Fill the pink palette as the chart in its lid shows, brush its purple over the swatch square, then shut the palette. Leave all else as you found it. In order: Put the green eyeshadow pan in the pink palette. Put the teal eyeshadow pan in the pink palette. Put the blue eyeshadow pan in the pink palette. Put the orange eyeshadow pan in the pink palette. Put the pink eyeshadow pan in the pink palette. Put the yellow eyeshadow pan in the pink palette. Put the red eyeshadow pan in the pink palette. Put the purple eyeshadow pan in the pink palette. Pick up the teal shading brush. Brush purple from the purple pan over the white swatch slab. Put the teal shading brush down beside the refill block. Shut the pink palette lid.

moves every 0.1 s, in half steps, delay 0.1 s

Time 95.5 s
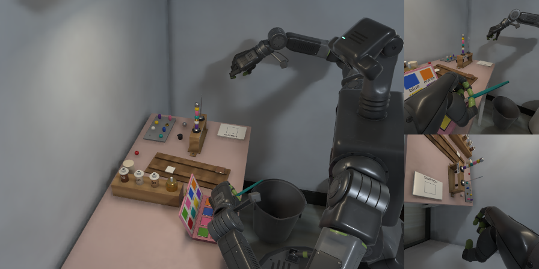C537 R545663568473587542416500446023t516520606i517573607m506544574r490540566l478539560e653632557 L536697432549569553552526419000t518463606i520446608m507455562r490457556l478458551e552673314

hold
R500496498 L500496498
R500484498e502492500 L500484498e502494500
R503464496502500502500e502480498 L500466498500500502500e512486504
R502444498e500472498 L502450498e517478509
R503442496e496474499 L502444498e521474511
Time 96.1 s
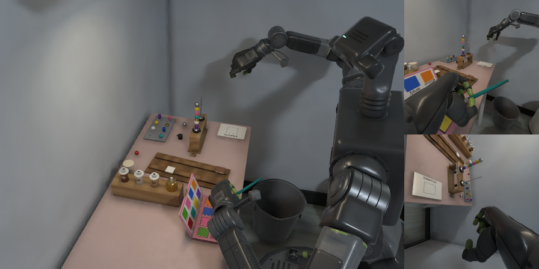C537 R545660568473586542416500446023t516521606i517573607m506544574r490540566l478539560e653631557 L536695433549569553552526419000t518463606i520446608m507455562r490457556l478458551e552672314

R500450498e490480498 L502450498e519472511
R498462500e492482499 L498462500e520476513
R498482502498500498500e492492499 L500482500500500498500e519488511
R498496500 L498494500500500498500t502494498i501508495e513500508
hold
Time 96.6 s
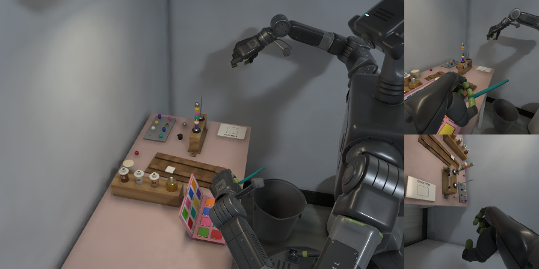C537 R546650568473586542416499446023t516520606i517573607m506544574r490540566l478539560e652626556 L536685433548570553551527419000t518463606i520446608m507455562r490457556l478458551e557666317

hold
hold
L500498498
L501494504
L503486519
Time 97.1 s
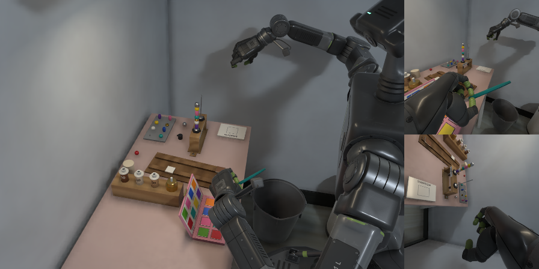C537 R546651568473587542416500446023t516520606i517573607m506544574r490540566l478539560e651626556 L536685432549569553552526418000t518464606i522446608m507455562r490457556l478458551e557667317

L508480542
L513486573
L519498598
L521506613
L521510616
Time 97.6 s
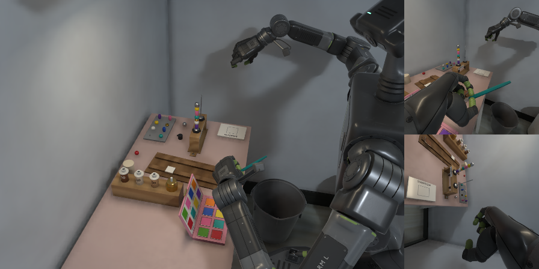C537 R546650568473587542416500446023t516520606i517573607m506544574r490540566l478539560e652626556 L539683447549569553551526418000t518464606i522446608m507455562r490457556l478458551e552673327

L520510618
L520512616
L520512616
L521512615
L522512617
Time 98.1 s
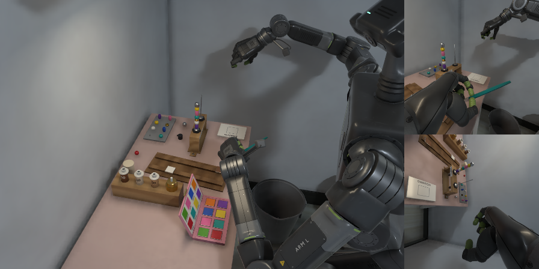C537 R545651568473587542416500446023t516521606i517573607m506544574r490540566l478539560e651626556 L545686475549569553551526418000t518464606i522446608m507455562r490457556l478458551e548684354

L522512617t503493497i499508494
L521512616
L521512616
L521512616i501507495
L522512617e512482607
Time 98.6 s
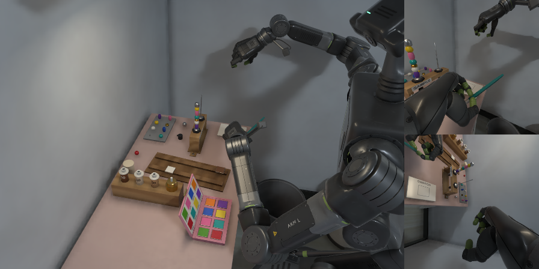C537 R545651568473587542416500446023t516521606i517573607m506544574r490540566l478539560e651626556 L550689503549569553551526418000t520464606i519446607m507455562r490457556l478458551e550687381

L522512617e490462602
L521512615e473444595
L518514606e466432590
L514514591e473432581
L508518564e482446562
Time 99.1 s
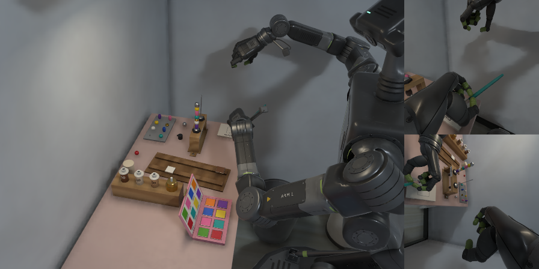C537 R545651568473587542416500446023t516520606i517573607m506544574r490540566l478539560e651626556 L556693530549569553551526418000t520464606i519446607m507455562r490457556l478458551e547678404

L503516535500498500500e490464537
L500510512t500493497
L500500502
hold
hold
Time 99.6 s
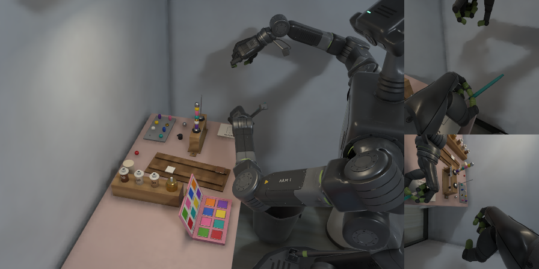C537 R545651568473587542416500446023t516521606i517573607m506544574r490540566l478539560e651626556 L557695537549569553552526418000t519464606i519446607m507455562r490457556l478458551e545670412

L495508507e494486513
L490516513e487472518
L486514496e477472505
L486504472e471484477
L487500451e466494458
L489498452e468492461
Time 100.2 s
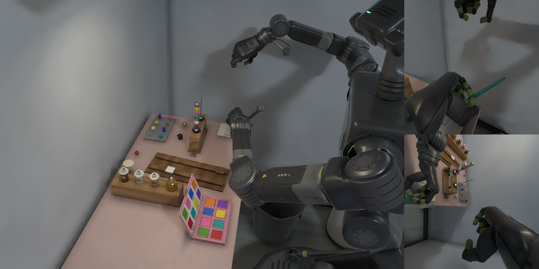C537 R545651568473587542416500446023t516520606i517573607m506544574r490540566l478539560e651626556 L554698537549569553552526418000t519464606i519446607m507455562r490457556l478458551e541666412

L484498469e473484478
L481498493e482476501
L487498518e494474525
L501498535e508476542
R500496498 L512496542
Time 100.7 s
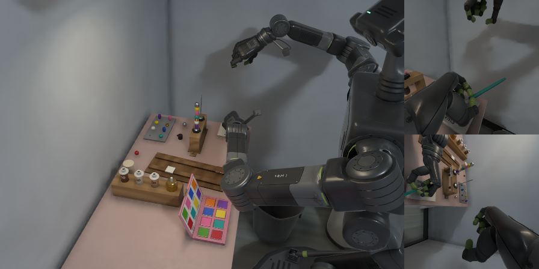C537 R545651568473587542416500446023t516520606i517573607m506544574r490540566l478539560e651626556 L550698532549569553552526419000t519464606i519446607m507455562r490457556l478458551e536662409

L510496542e525486548
L497498530
L484498514
L478498486
L483496467
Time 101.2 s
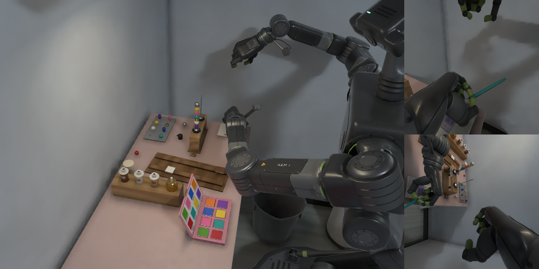C537 R545651568473587542416500446023t516521606i517573607m506544574r490540566l478539560e651626556 L551698540549569553552526418000t519464606i519446607m507455562r490457556l478458551e539658417

L487498451t499494497
L489498454
L486498470e481494477
L483498491
L487496516
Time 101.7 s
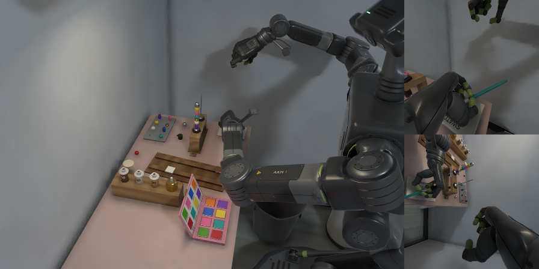C537 R545650568473587542416500446023t516520606i517573607m506544574r490540566l478539560e651626556 L547698532549569553552526418000t518464606i519446607m507455562r490457556l478458551e534660409

L499498534e518486541
L509496544e533496550
L514498541e535500548
L525496524
L538500504
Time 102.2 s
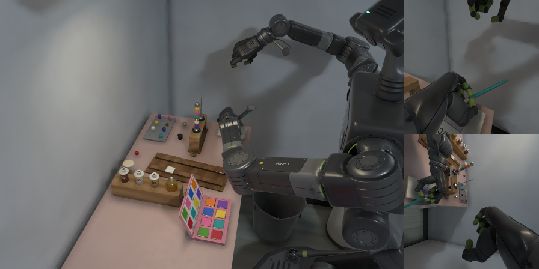C537 R545651568473587542416500446023t516520606i517573607m506544574r490540566l478539560e651626556 L547698540549569553552526418000t518464606i519446607m507455562r490457556l478458551e538656418

L546498489
L543498484
L530496488
hold
hold
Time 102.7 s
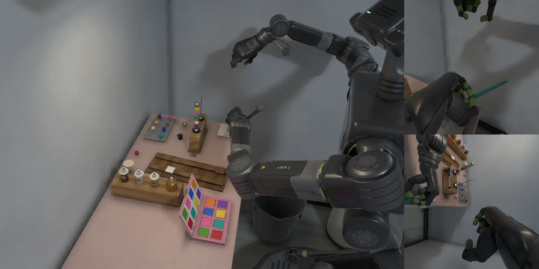C537 R545651568473587542416500446023t516521606i517573607m506544574r490540566l478539560e651626556 L555698539549569553552526418000t518464606i519446607m507455562r490457556l478458551e540661416

hold
hold
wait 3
L500496498
hold
hold
